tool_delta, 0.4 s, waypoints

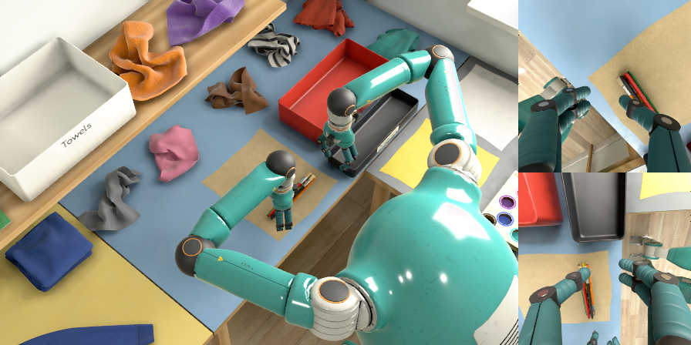R 156 1506 1088, 0 100 -1, 76 -1 -65, 40, tips 0 -29 146, 12 28 147, -12 28 147. L 1 1536 927, -1 100 1, -15 -1 99, 40, tips 0 29 146, 12 -28 147, -12 -28 147. Base. Camera 1614, -3 82 57, 100 4 0

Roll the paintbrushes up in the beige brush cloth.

R489501540500500500499t500500500i500500500m500500500 L500492520500499450499t500500500i500500500m500500500 B500500500
